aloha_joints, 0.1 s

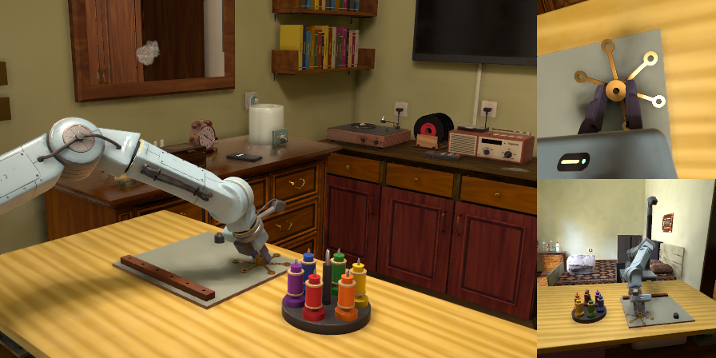R joints -6 67 -39 63 61 42 112, 823 -123 29, 57 1 -82, 4 -100 2, 27. Torso joints 528. Base. Camera -83 -967 527, 71 66 -25, 68 -73 1
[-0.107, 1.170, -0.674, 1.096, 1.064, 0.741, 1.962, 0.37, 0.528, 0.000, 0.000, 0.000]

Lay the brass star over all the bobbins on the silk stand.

[-0.110, 1.161, -0.680, 1.097, 1.054, 0.750, 1.967, 0.25, 0.528, 0.000, 0.000, 0.000]
